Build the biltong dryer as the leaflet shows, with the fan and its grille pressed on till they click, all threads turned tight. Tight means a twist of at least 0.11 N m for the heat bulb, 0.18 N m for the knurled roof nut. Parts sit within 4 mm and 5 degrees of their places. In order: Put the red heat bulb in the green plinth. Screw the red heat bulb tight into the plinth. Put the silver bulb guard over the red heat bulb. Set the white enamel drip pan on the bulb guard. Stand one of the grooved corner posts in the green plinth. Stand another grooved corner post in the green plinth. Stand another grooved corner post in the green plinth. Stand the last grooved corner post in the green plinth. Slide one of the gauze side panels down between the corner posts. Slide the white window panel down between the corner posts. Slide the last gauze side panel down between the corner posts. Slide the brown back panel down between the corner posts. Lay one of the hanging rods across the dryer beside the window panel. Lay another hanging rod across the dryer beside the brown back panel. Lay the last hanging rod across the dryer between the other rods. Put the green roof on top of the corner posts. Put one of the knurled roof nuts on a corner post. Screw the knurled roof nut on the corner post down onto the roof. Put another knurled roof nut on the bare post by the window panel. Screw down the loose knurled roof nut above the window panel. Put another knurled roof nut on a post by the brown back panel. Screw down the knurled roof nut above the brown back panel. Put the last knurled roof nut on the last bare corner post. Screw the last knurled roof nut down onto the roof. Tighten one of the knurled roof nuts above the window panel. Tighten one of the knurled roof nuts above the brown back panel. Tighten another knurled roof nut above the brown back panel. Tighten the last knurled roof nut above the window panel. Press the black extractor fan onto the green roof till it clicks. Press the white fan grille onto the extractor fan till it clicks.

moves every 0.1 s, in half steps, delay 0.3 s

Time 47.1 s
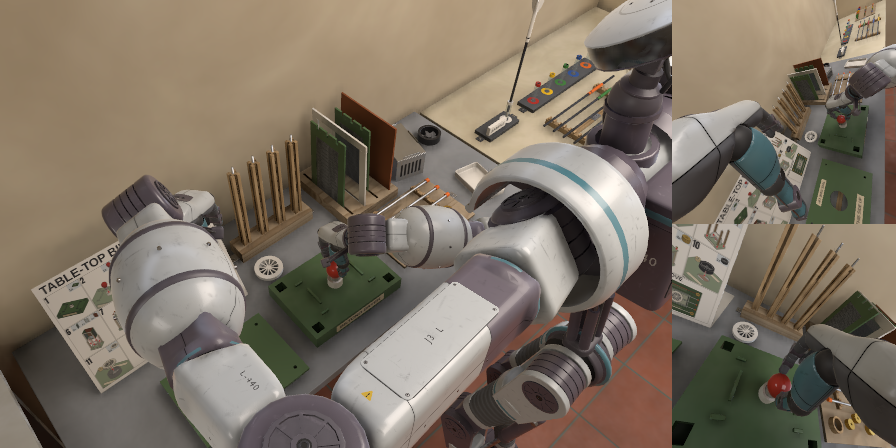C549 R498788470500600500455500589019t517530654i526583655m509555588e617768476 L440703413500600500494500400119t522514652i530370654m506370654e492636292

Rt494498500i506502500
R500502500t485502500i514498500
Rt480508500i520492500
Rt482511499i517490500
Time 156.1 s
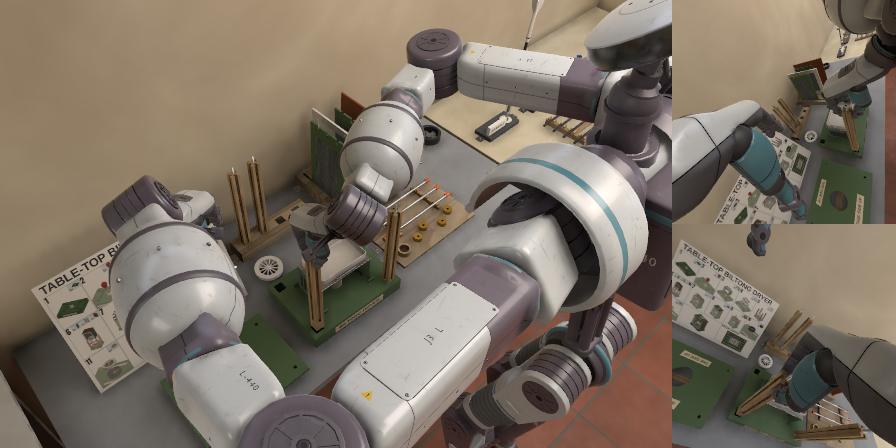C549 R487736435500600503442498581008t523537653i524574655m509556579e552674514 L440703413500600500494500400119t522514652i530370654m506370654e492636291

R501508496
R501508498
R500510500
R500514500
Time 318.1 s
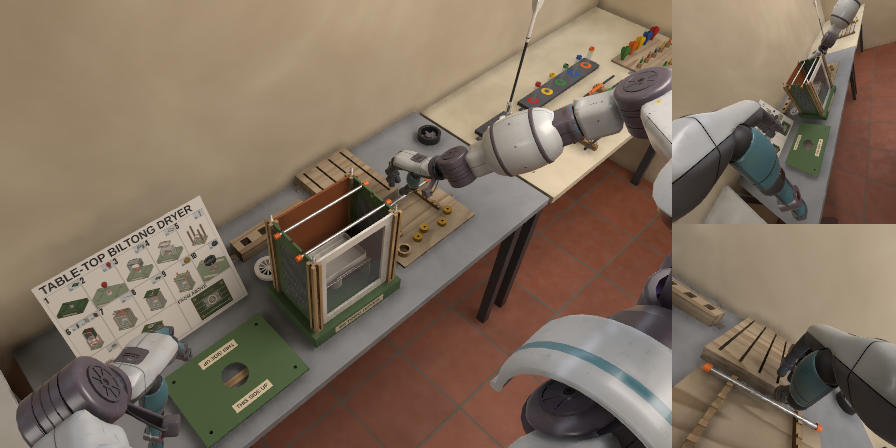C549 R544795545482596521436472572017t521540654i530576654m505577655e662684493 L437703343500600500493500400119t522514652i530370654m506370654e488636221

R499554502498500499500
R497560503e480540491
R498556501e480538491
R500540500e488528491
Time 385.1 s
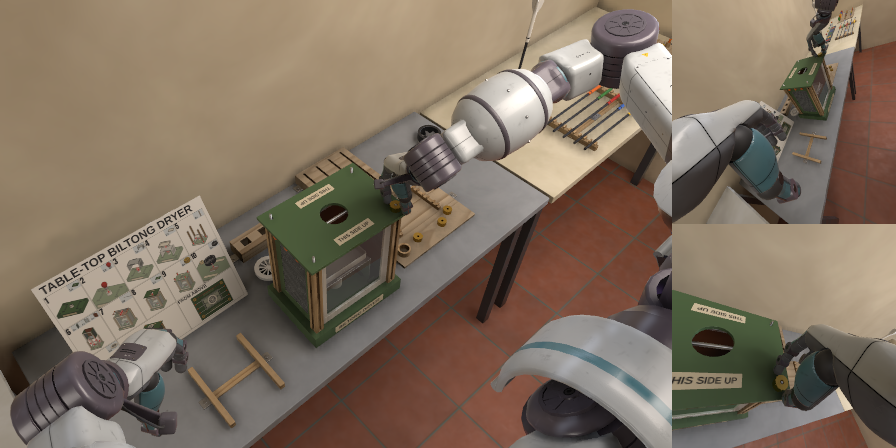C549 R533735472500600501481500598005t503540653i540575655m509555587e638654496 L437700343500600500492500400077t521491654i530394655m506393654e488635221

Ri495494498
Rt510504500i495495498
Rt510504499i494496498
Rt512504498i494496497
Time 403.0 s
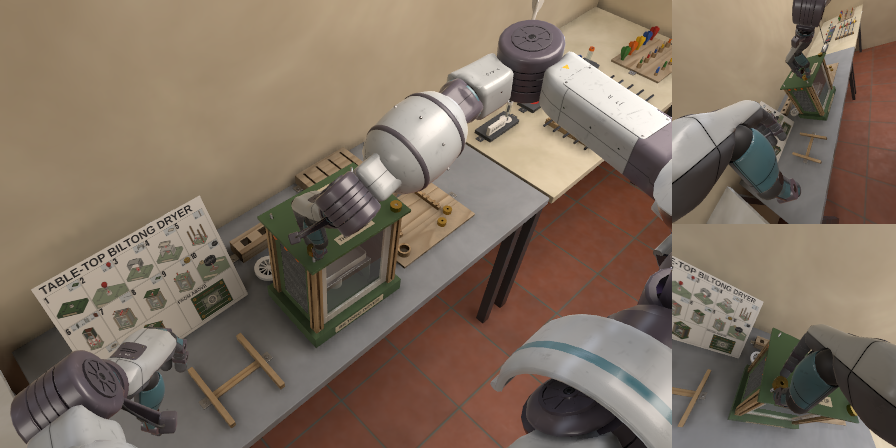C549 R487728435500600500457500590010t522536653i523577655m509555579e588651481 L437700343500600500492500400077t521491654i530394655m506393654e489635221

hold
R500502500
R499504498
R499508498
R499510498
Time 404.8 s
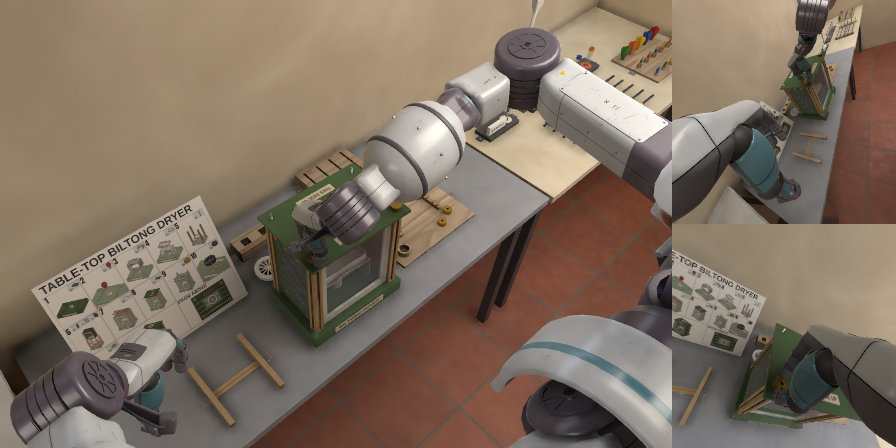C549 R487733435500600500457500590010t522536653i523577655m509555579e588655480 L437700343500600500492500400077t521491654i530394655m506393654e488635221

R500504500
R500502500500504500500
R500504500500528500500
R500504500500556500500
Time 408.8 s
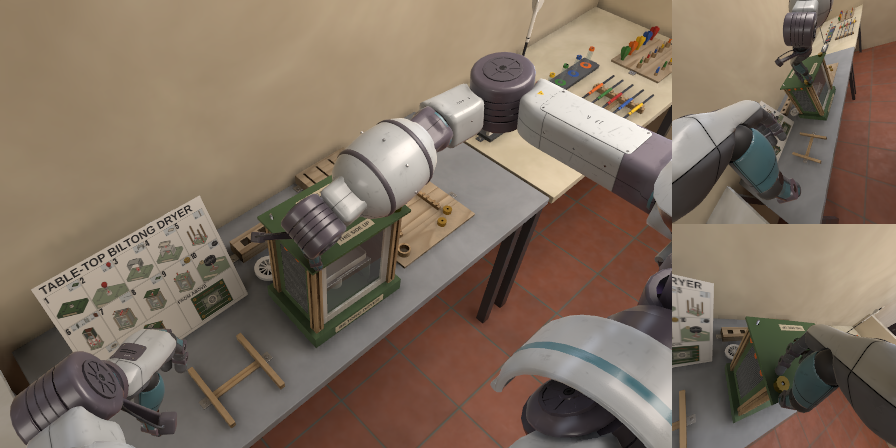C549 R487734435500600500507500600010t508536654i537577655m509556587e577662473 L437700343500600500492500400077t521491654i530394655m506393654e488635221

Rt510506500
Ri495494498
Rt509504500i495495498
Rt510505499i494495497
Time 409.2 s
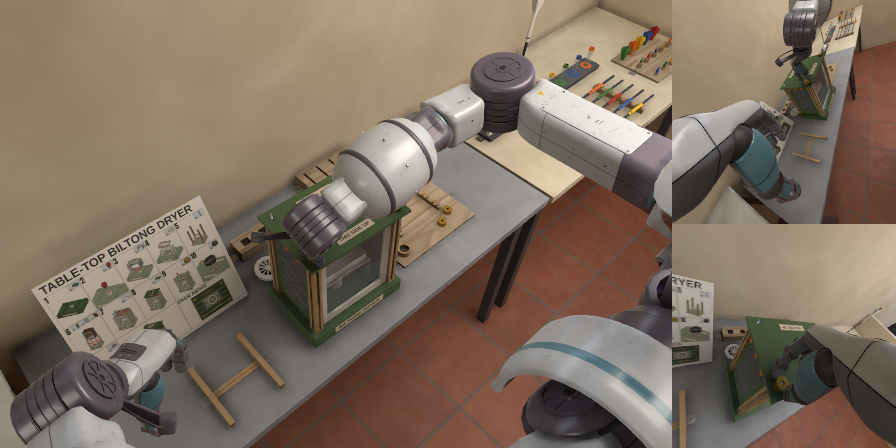C549 R487734435500600500507500600000t506544653i539569655m509556587e577662473 L437700343500600500492500400077t521491654i530394655m506393654e488635221

Rt511505498i494495497
Rt512506498i493495497
Rt512507498i493494497
Rt512508497i494493497
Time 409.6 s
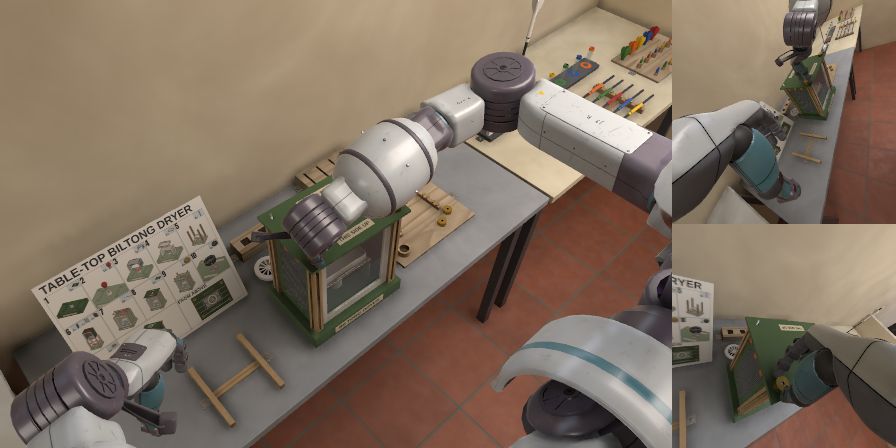C549 R487734435500600500507500600003t509541654i535572655m509556587e577662473 L437700343500600500492500400077t521491654i530394655m506393654e488635221

Rt511509497i496492497
Rt505499500i497501500
Rt503497500i499503500
Rt501496500i500505500
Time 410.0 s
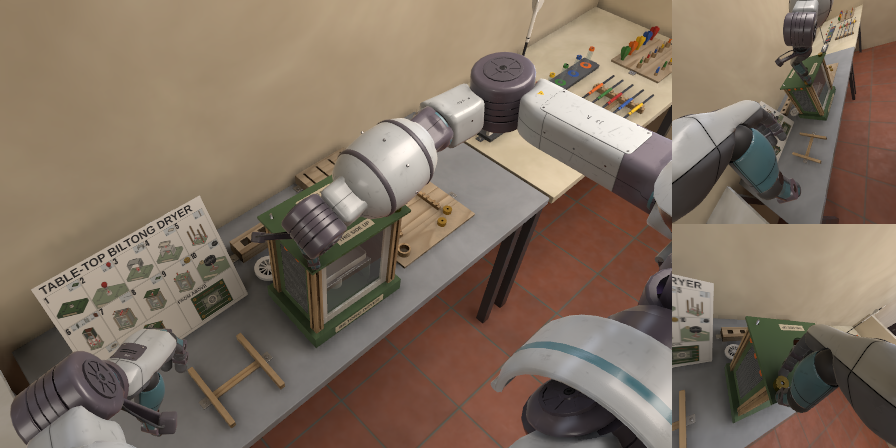C549 R487735435500600500507500600009t518536653i526576655m509556587e577662473 L437700343500600500492500400077t521491654i530394655m506393654e488635221

Rt498497500i503503500
Rt491500500i509500500
Rt485505500i514495500
Rt484509500i514492500
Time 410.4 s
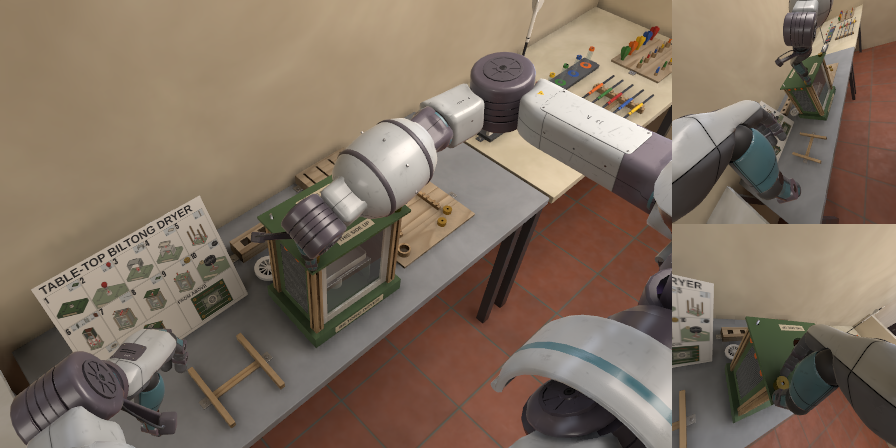C549 R487734435500600500507500600015t521533653i524580655m509556587e577662473 L437700343500600500492500400077t521491654i530394655m506393654e489635221

Rt490509500i508492500
Rt500510500i501491499
Rt507511499i495490498
Rt509510499i494490497
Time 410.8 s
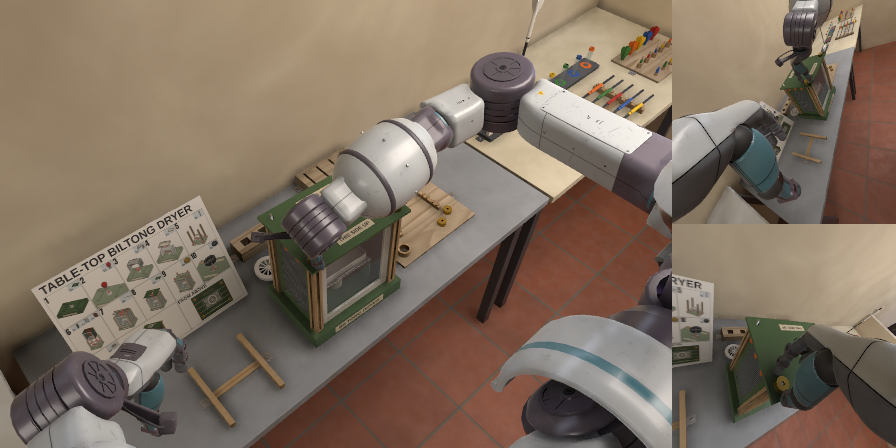C549 R487734435500600500507500600007t505538654i540575655m509556587e577662473 L437700343500600500492500400077t521491654i530394655m506393654e488635221

Rt509505499i495494498
hold
Rt510504499i495495497
Rt511505499i494495497
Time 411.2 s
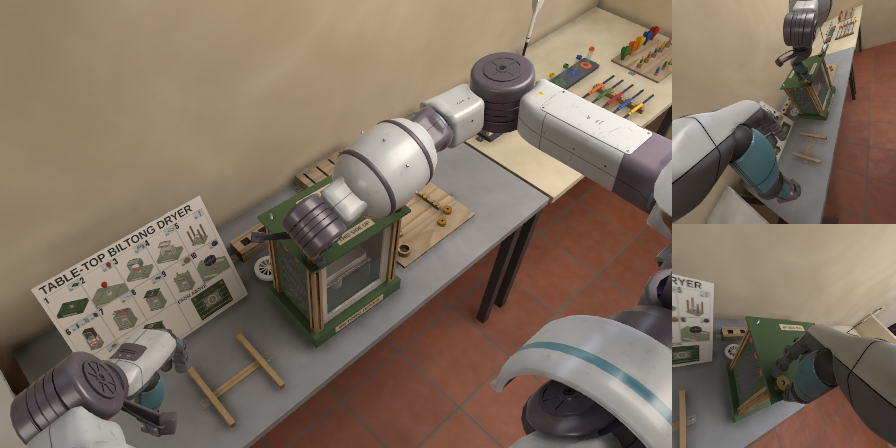C549 R487734435500600500507500600000t506544653i538569655m509556587e577662473 L437700343500600500492500400077t521491654i530394655m506393654e488635221

Rt512505498i493495497
Rt512506498i493494497
Rt512508497i494493497
Rt511509497i495492497
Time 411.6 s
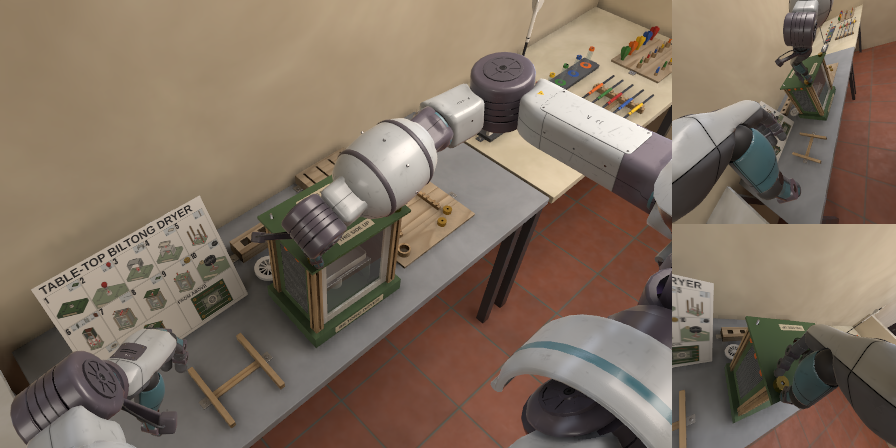C549 R487735435500600500507500600004t510540653i534573655m509556587e577662473 L437700343500600500492500400077t521491654i530394655m506393654e488635221

hold
Rt503498500i497502500
Rt502496500i499505500
Rt500496500i501505500
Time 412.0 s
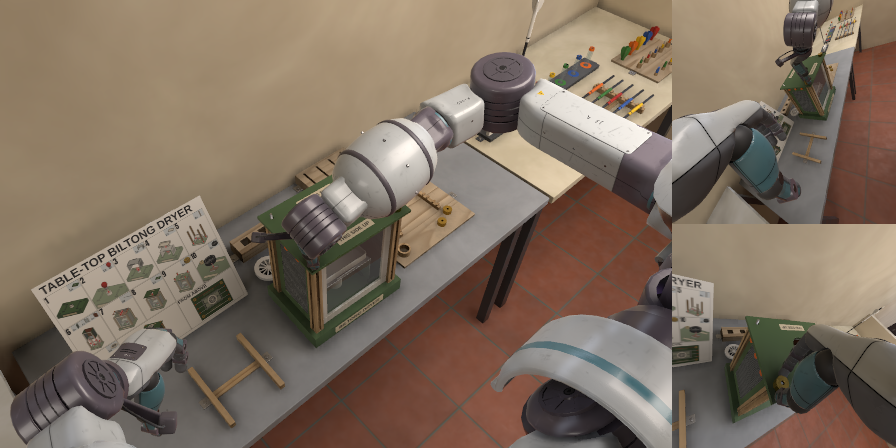C549 R487735435500600500507500600010t519536653i525576655m509556587e577663473 L437700343500600500492500400077t521491654i530394655m506393654e488635221

Rt494498500i506502500
Rt487503500i512497500
Rt484508500i515493500
Rt488510500i512491500
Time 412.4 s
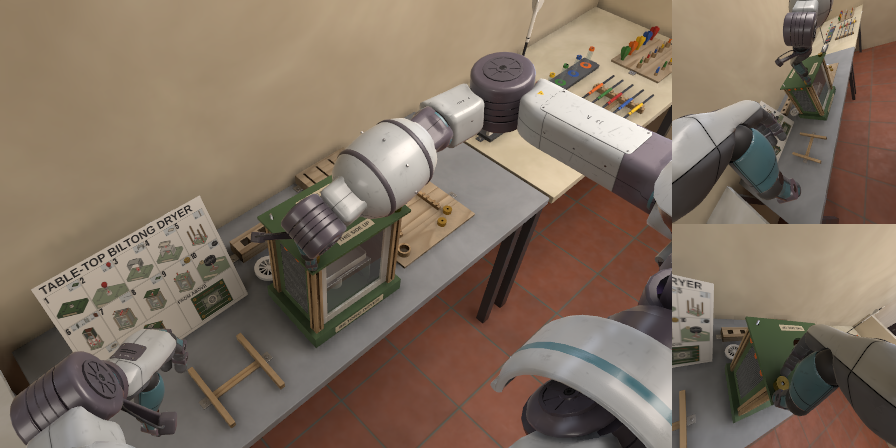C549 R487734435500600500507500600016t521532653i525581655m509556587e577662473 L437700343500600500492500400077t521491654i530394655m506393654e489635221

Rt496509500i504492500
Rt504510499i497490498
Rt508510499i493489497
Rt509506500i495493498
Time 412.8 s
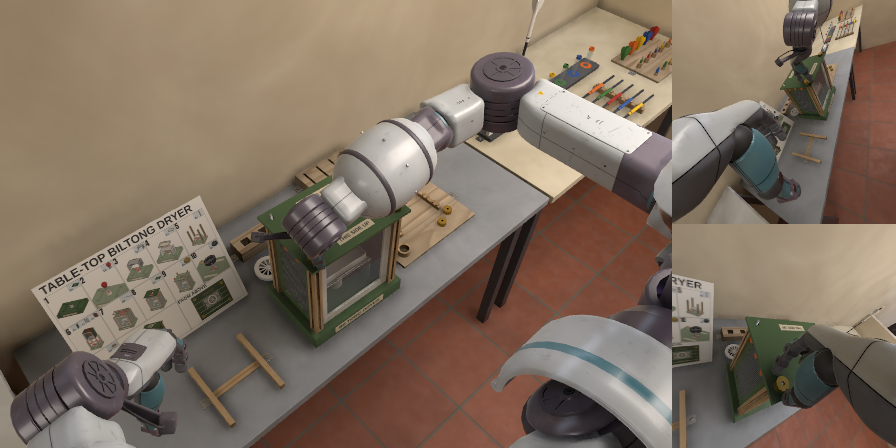C549 R487734435500600500507500600005t504540653i541574655m509556587e577662473 L437700343500600500492500400077t521491654i530394655m506393654e488635221

Rt509505500
Rt510504500i496495498
Rt510505498i494495497
Rt511505498i493495497
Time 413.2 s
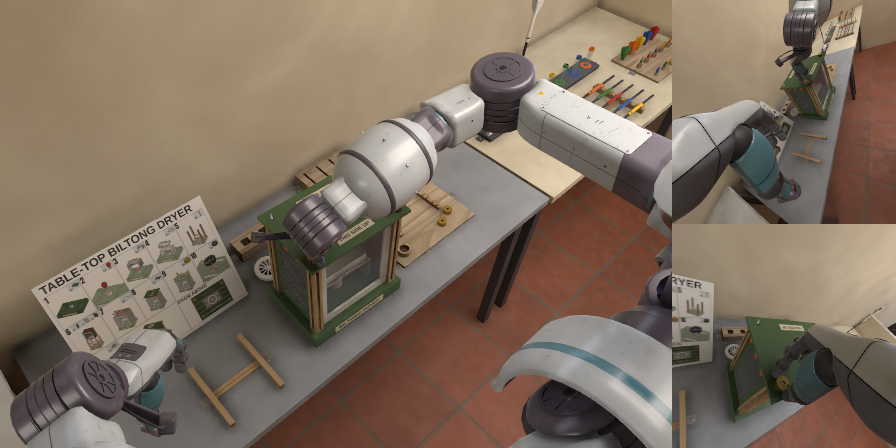C549 R487734435500600500507500600000t506543653i538570655m509556587e577662473 L437700343500600500492500400077t521491654i530394655m506393654e488635221

Rt512506498i493494497
Rt512507498i493494497
Rt512508497i494493497
Rt510509497i496492497
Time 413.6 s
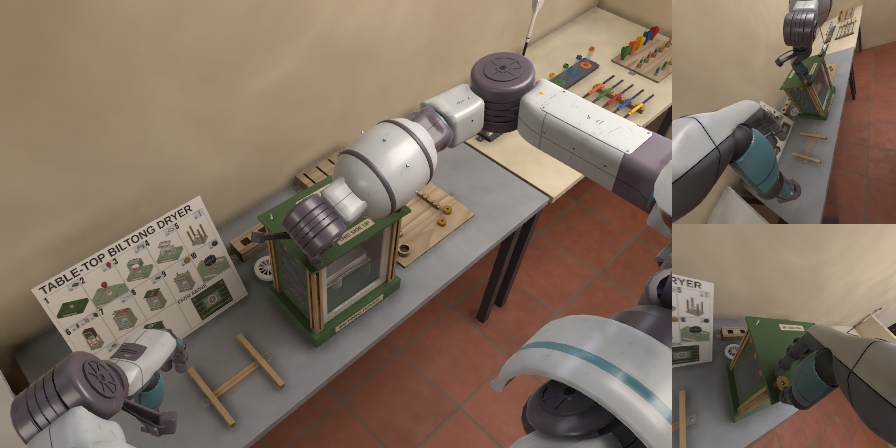C549 R487735435500600500507500600005t511539653i533574655m509556587e577662473 L437700343500600500492500400077t521491654i530394655m506393654e488635221

Rt505499500i497501500
Rt502497500i499504500
Rt501496500i500505500
Rt497497500i504503500
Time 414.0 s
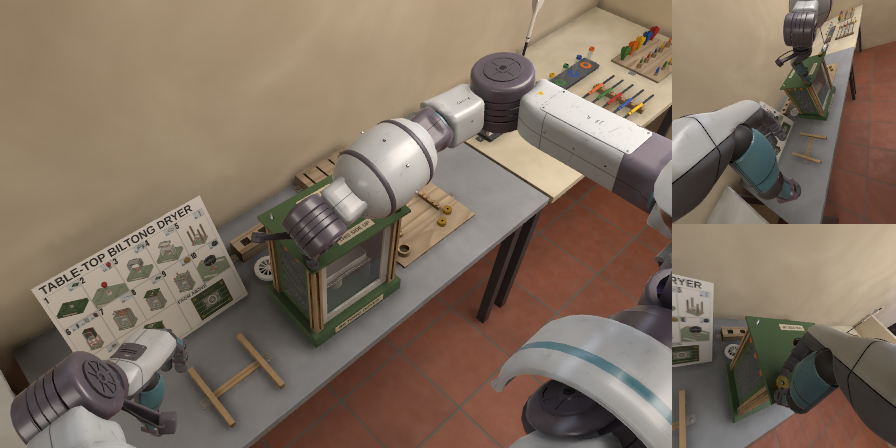C549 R487735435500600500507500600010t520536653i524577655m509556587e577663473 L437700343500600500492500400077t521491654i530394655m506393654e488635221

R500502500t490501500i510499500
Rt484506500i514494500
Rt485509500i514491500
Rt492509500i507492500
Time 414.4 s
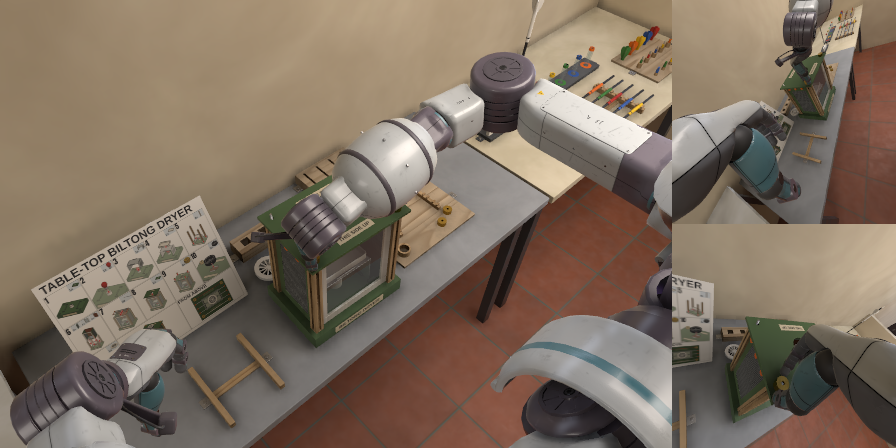C549 R487734435500600500507500600016t520532653i526581655m509556587e577662473 L437700343500600500492500400077t521491654i530394655m506393654e488635221

Rt501510500i500491499
Rt507511499i494490497
Rt509510499i494490497
Rt509505499i495494498
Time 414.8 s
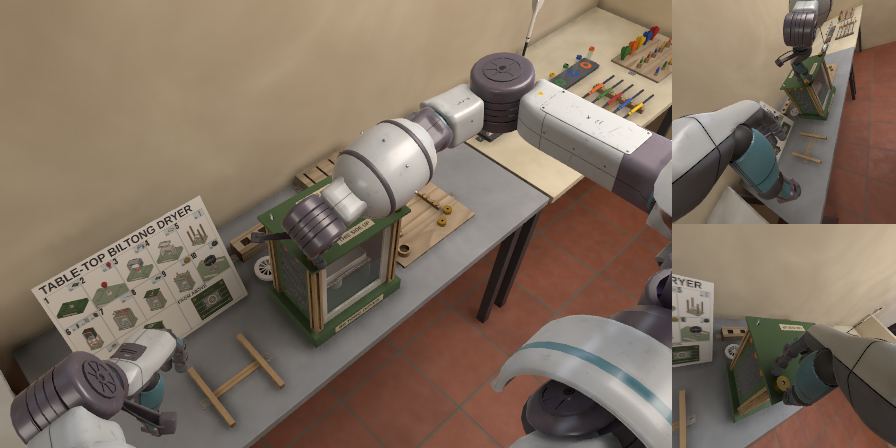C549 R487735435500600500507500600003t504541653i541572655m509556587e577663473 L437700343500600500492500400077t521491654i530394655m506393654e488635221

Rt510504499i496495498
Rt511504499i495495498
Rt511505498i494495497
Rt511506498i493495497
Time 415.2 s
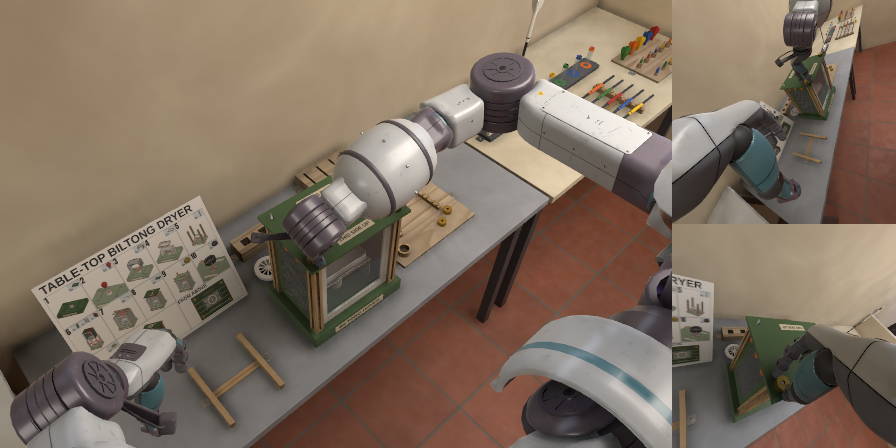C549 R487735435500600500507500600000t507543653i537570655m509556587e577663473 L437700343500600500492500400077t521491654i530394655m506393654e488635221

Rt512507498i493494497
Rt512508498i494493497
Rt511509497i495492497
Rt509510497
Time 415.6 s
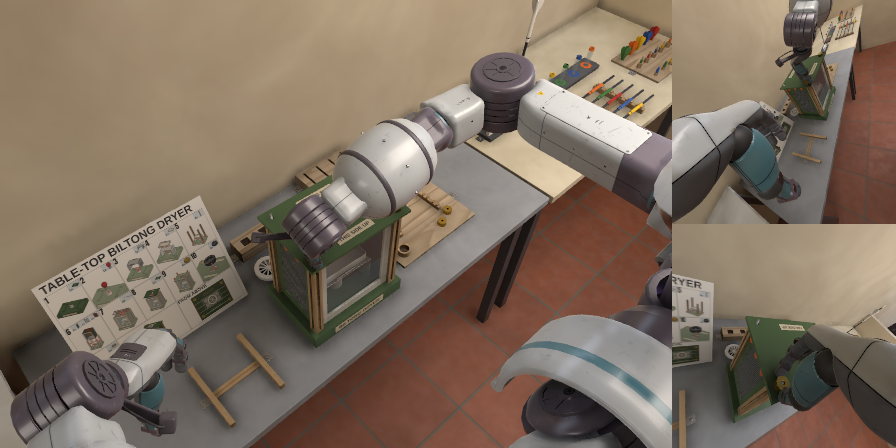C549 R487735435500600500507500600006t513538653i531574655m509556587e577663473 L437700343500600500492500400077t521491654i530394655m506393654e488635221

Rt503498500i498503500
Rt501495500i499505500
Rt499496500i502504500
Rt493499500i508501500
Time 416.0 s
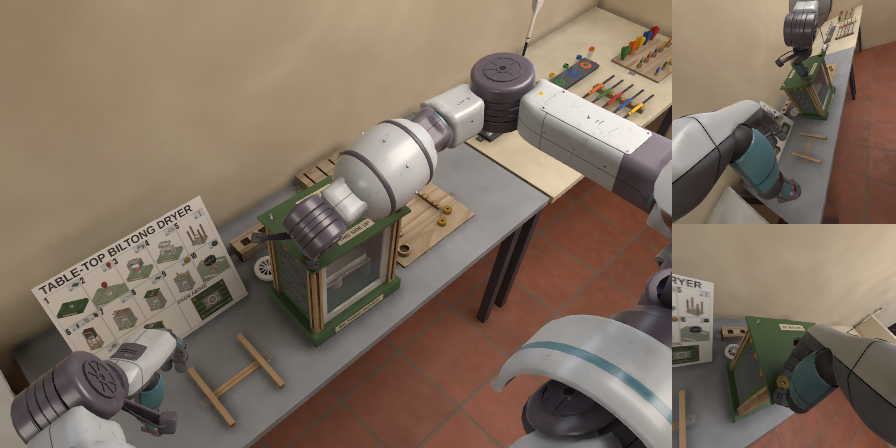C549 R487735435500600500507500600010t521536653i524577655m509556587e577663473 L437700343500600500492500400077t521491654i530394655m506393654e488635221

Rt486504500i513496500
Rt484508500i515492500
Rt489509500i510491500
Rt498509499i503491499
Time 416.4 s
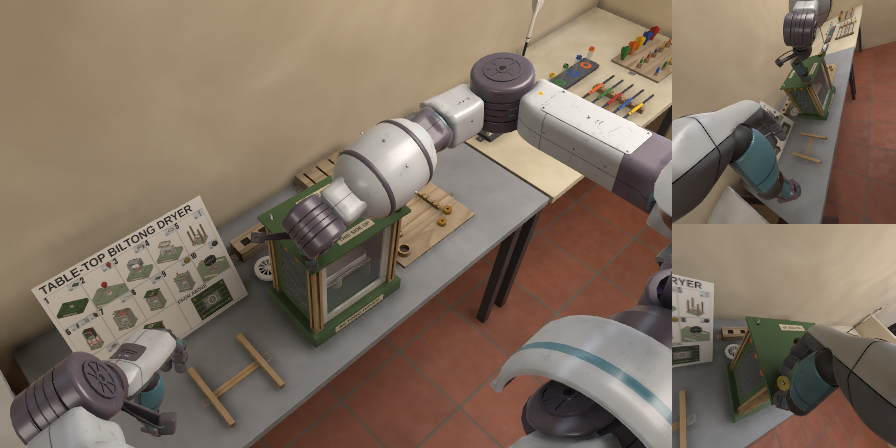C549 R487735435500600500507500600015t517532653i529581655m509556587e577663473 L437700343500600500492500400077t521491654i530394655m506393654e488635221

Rt505510499i496490498
Rt509510499i494490497
Rt509506500i495494498
Rt509505500i495495498
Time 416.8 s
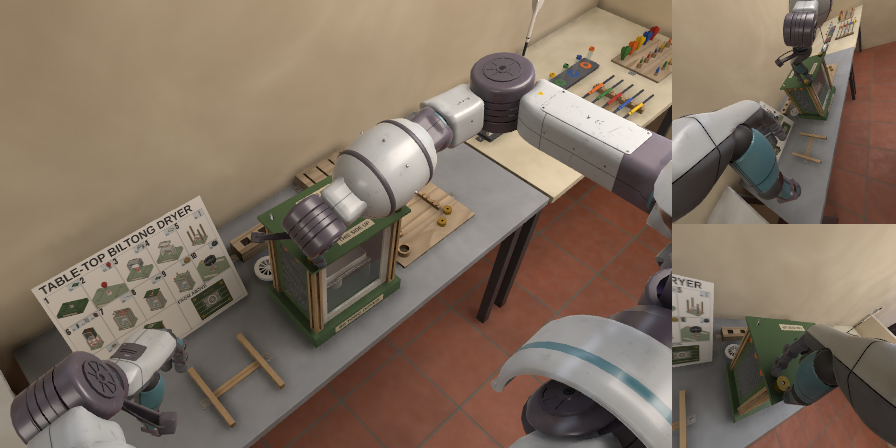C549 R487735435500600500507500600000t505543653i541570655m509556587e577663473 L437700343500600500492500400077t521491654i530394655m506393654e488635221

Rt510505499i495495498
Rt510505499i494495498
Rt511505498i493495497
Rt512506498i493494497
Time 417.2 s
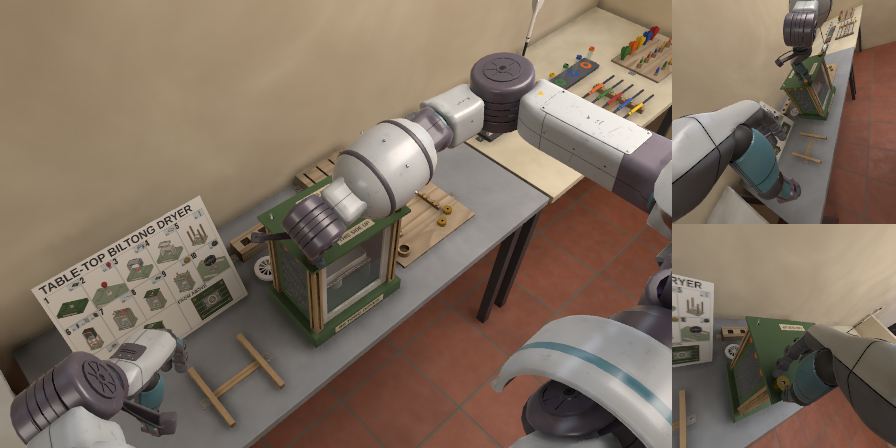C549 R487735435500600500507500600000t508542653i537570655m509556587e577663473 L437700343500600500492500400077t521491654i530394655m506393654e488635221

Rt513507498i494494497
Ri495492497
Rt510510497
Rt504499500i497502500
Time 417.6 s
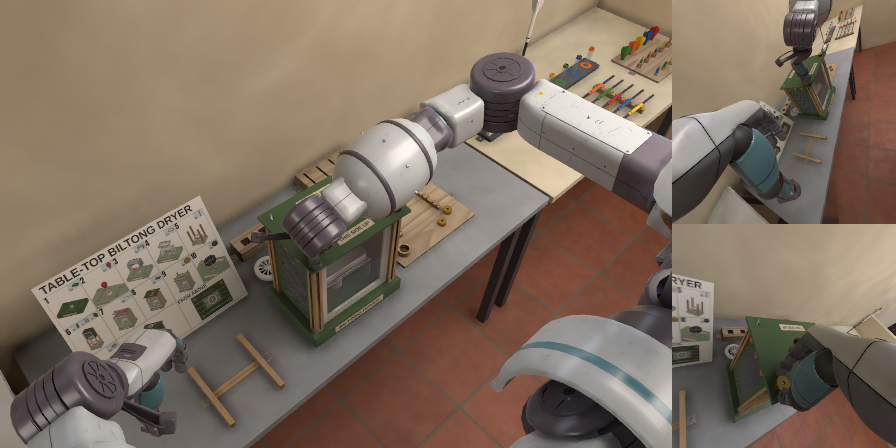C549 R487735435500600500507500600008t514537653i529575655m509556587e577663473 L437700343500600500492500400077t521491654i530394655m506393654e488635221

Rt502496499i499505500
hold
Rt495498500i505502500
Rt488502500i511498500
